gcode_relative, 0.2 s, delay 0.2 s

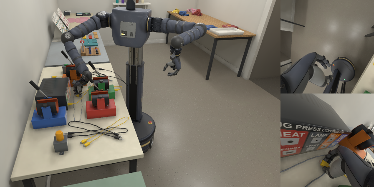R 424 -309 818, 3 -1 -100, -39 -92 0, 12, tips 14 33 124, 24 60 126, 6 61 125, -10 40 59, -21 41 53. L 441 372 1132, -23 -63 -74, 14 -78 62, 27, tips 15 -26 124, 24 -68 126, 6 -68 125, -10 -40 66, -22 -39 60. Base. Camera 1679 507 1711, -83 -21 -52, -26 96 4

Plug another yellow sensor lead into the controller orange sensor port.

T1 G91 G1 X15.5 Y6.4 Z13.9 A-0.6 B-1.3 C-4.9 S0.5
T1 M100 (ring) -0.9 0.8 -0.7
T2 G91 G1 X0.0 Y0.0 Z0.0 A0.0 B0.0 C0.0 S27.5
